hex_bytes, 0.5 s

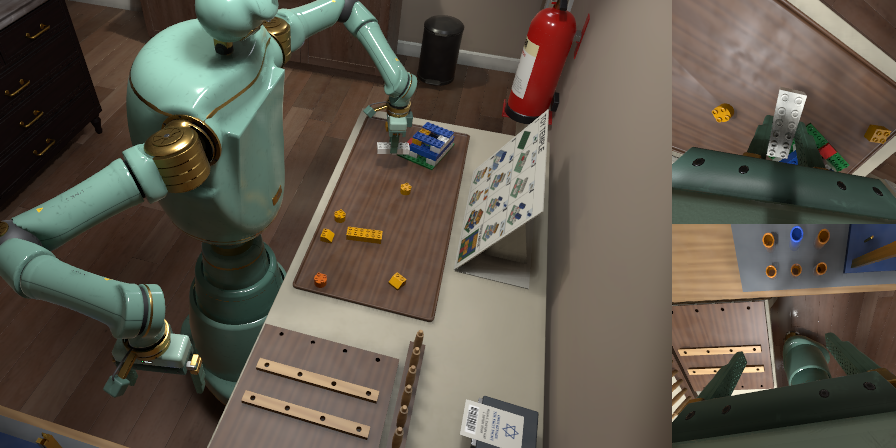R -273 866 457, 0 100 0, -99 0 11, 110. L 196 996 1305, 1 100 1, 0 -1 100, 31. Base. Camera 1091, 2 72 70, 100 -2 0

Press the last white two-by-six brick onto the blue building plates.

8008008008008008000006019D16DD80D804357FF3800800800
